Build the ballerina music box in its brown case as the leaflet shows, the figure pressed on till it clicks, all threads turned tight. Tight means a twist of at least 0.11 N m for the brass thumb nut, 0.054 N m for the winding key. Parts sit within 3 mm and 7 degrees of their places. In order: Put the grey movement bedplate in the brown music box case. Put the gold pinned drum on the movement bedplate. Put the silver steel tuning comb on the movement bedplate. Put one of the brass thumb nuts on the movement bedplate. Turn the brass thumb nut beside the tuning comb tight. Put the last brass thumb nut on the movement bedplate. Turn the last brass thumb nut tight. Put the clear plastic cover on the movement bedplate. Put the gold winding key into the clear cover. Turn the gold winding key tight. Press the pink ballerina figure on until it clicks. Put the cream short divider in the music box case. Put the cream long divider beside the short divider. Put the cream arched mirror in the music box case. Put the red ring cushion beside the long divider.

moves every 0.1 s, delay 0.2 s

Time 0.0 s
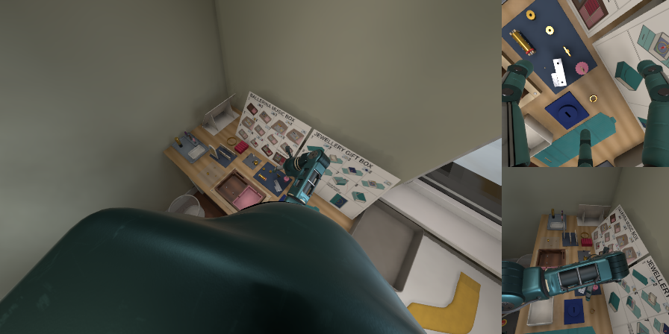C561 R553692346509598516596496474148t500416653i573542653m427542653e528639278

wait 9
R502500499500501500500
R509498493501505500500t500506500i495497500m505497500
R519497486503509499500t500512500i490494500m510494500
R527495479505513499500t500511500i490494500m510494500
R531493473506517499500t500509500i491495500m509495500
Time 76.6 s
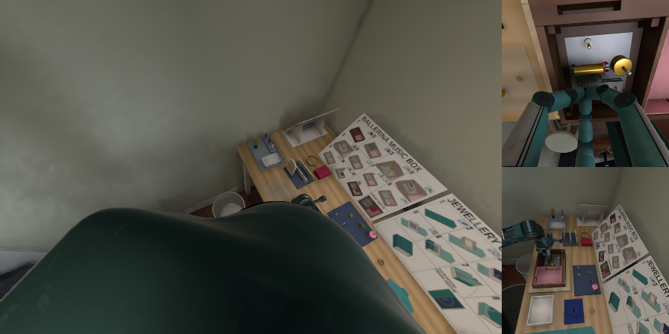C561 R553695297499600499475499403003t500490652i509505652m493504651e499646240

R500497500500458499500
R501497501500445500500m499501501
R501499501500440500500m501500499
R501499501501438500500
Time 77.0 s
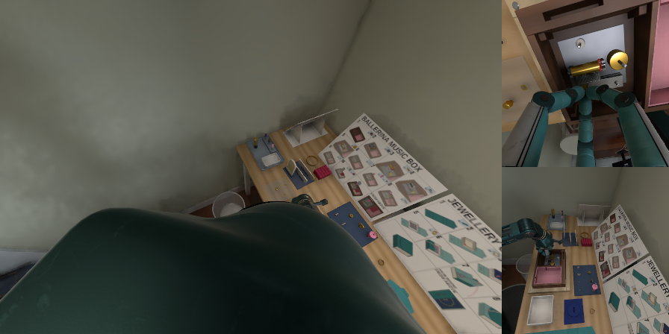C561 R553694297500600499478499402005t500490652i509505652m490506653e498646240

R500500500501445501500
R501503500500468501500
R500506500499496501500
R500504499499528501500
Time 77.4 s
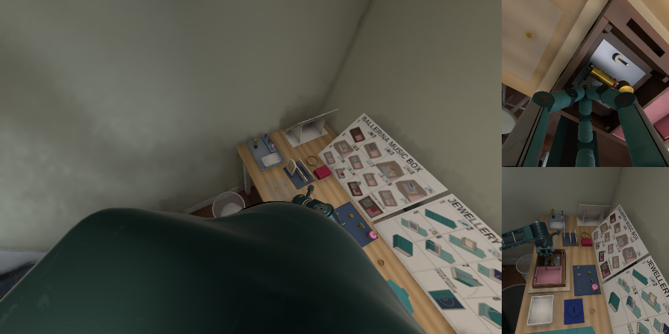C561 R553694297501600501558500419004t500490652i509505652m491505652e508647247

R499502499499550500500
R499502500500561500500
R499502500500562500500m500500501
R499501500500558499500
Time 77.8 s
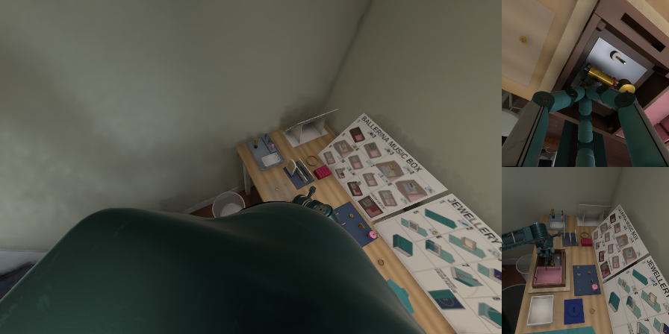C561 R553695297500600500534500406004t500490652i509505652m491505652e505647246

R500501500500551499500
R500499501501519499500
R500497501501480499500t500500501m499501501
R501496500500455499500
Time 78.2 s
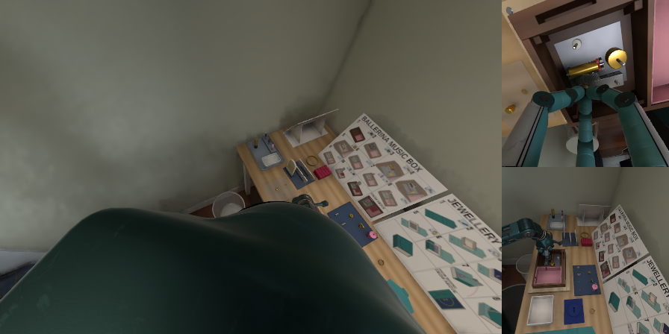C561 R553695297499600499456499410004t500489652i509505652m492505652e497646238

R501497500500444500500
R501499500500440500500m500500499
R501500501501438500500t500500499
R501501501500449501500
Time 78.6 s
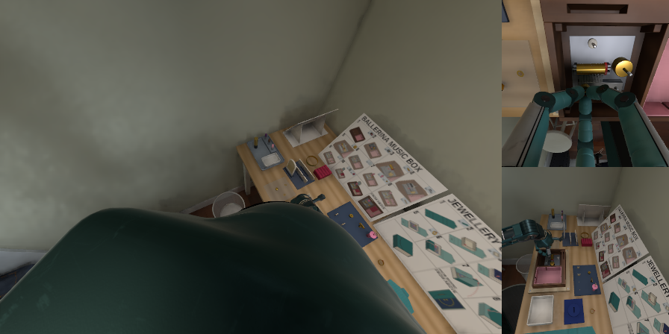C561 R553694297500600499503499400005t500489653i509505652m491505653e500647242

R501504500500472501500
R500505500499503501500
R499504499499534500500
R499503500499554500500m499500501
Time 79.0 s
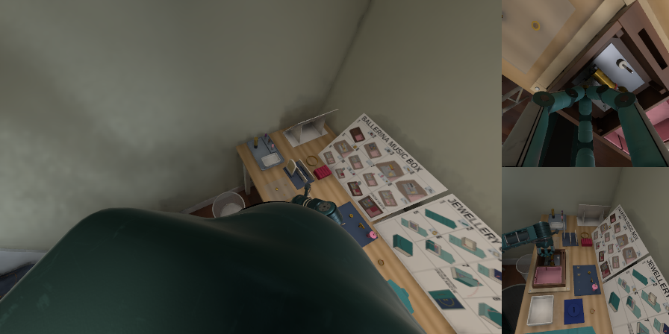C561 R553695297500600501565500424004t500490652i509505652m491505652e509647248

R499503500500561500500m499501502
R500502501501561500500
R500502501501557499500m497502503
R500502501500550499500
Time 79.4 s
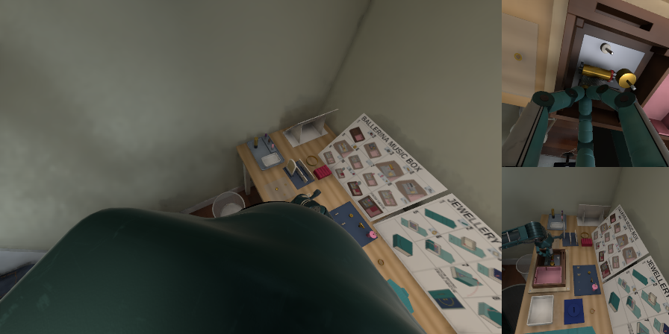C561 R553695297499600499509499400003t500489652i509505652m493504651e502647243

R501502501501532499500
Rm496502503
R501502501m495503503
R501502501500501499500
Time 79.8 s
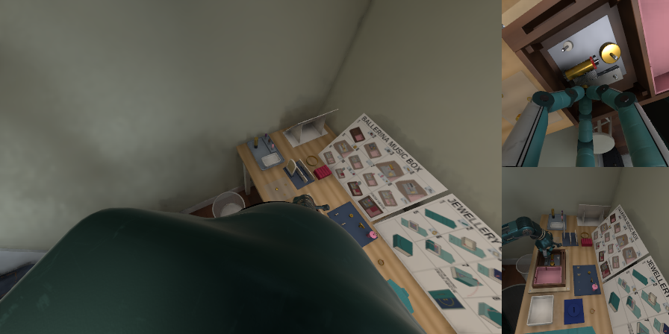C561 R553695297499600500445499416003t500489652i509505652m493504651e497646237

Rm495503503
R500503501
R500502501500497500500
R500500501499480500500m495503503
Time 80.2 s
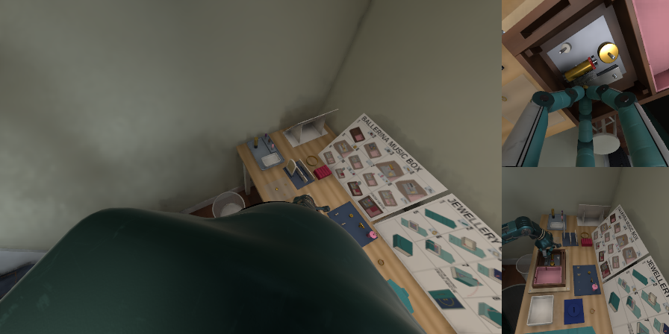C561 R553695297500600500443500418004t500489652i509505652m492505652e497646237

R500498501499462500500
R500497501500449500500m497502501
R501497500501443500500m502499499
R501499500501440500500m503498498
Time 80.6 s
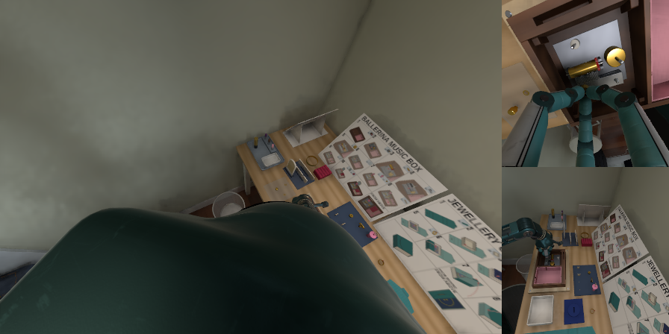C561 R553695297499600499468499405007t500489652i509505652m488507654e498646239

R501500500501438500500
R501502501500453501500
R501504500500478501500
R500505500499510500500
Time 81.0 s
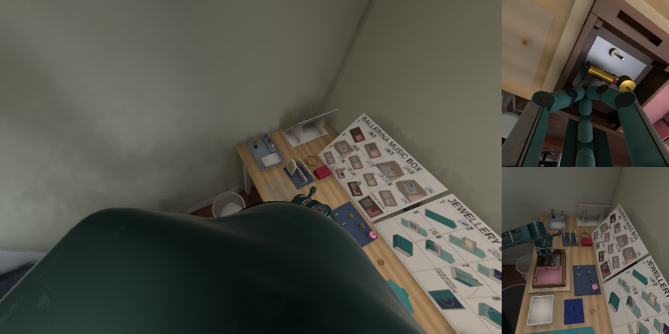C561 R553694297501600500550500413005t500489652i509505652m490506653e507647247

R500503499499539500500
R499502499500556500500
R499502500500562500500
R499501500500560500500
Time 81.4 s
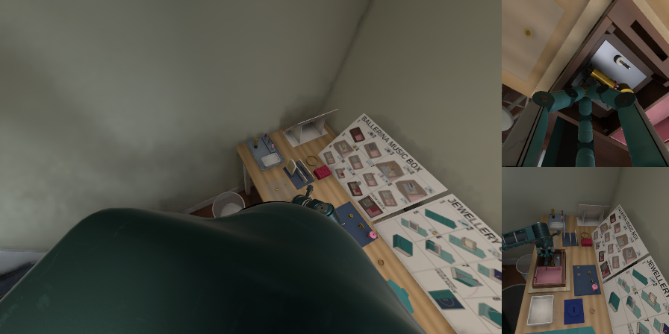C561 R553695297500600500546500411004t500489652i509505652m491505652e506647247

R500501500500556499500
R500500501501541499500t500500501
R500498501501503499500
R500496500500468500500
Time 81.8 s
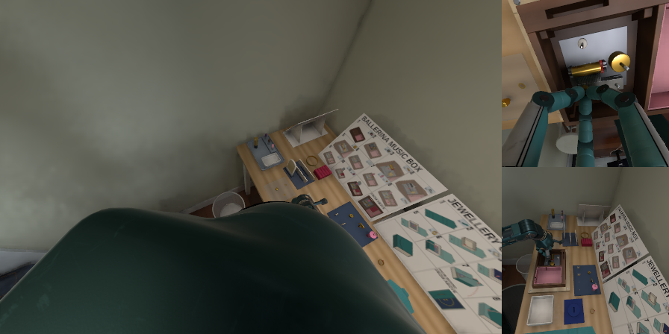C561 R553695297499600499464499407004t500489652i509505652m491505652e498646239

R501496500500449500500
R501498501501442500500
R501500501501439500500
R501500500500440500500
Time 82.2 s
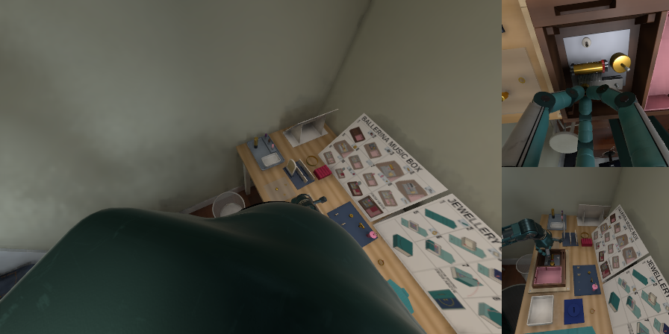C561 R553694297499600499490499400004t500489653i509505652m491505652e499647241

R501502500500458500500
R501505500
R500505500499516501500
R500502500499544501500
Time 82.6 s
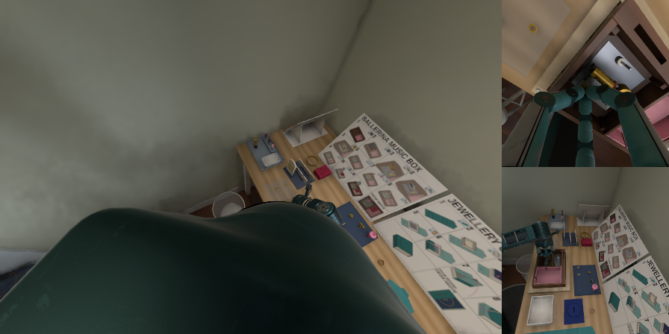C561 R553694297501600500563500422004t500489653i509505652m491505652e509647248

R499502500500558500500t500500499
R499502499500561499500
R499502499500559499500
R500501500500556499500t500501500
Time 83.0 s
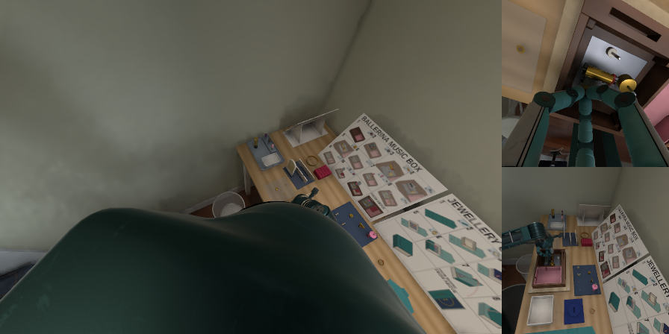C561 R553695297499600499521500402004t500489653i509505652m491505652e503647244

R500500501501535499500
R500498501501495499500
R500496500500463500500
R501496500500447500500
